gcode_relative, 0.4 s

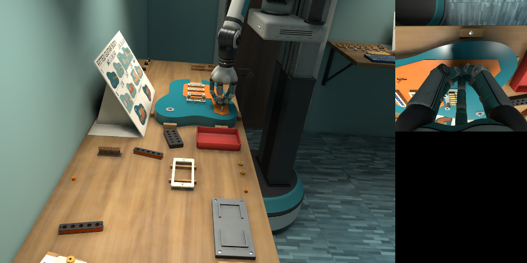R 357 426 61, 0 0 -100, 86 51 0, 2, tips 0 -9 145, 9 -4 146, 6 6 145, -4 7 146, -9 -2 146. Base. Camera 600 1634 600, -11 -87 -49, -99 9 7

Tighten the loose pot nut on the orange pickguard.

G91 G1 X0.3 Y0.3 Z0.0 A0.3 B0.1 C-44.5 S0.0
